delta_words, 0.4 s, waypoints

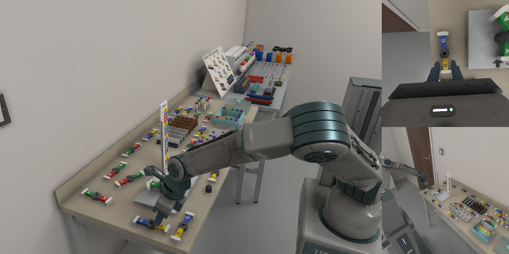R -82 643 635, -32 94 11, 33 0 94, 28. Base. Camera 1491, 1 46 89, 100 -2 0

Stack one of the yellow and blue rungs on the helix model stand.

R down 31 near 1 B500500500
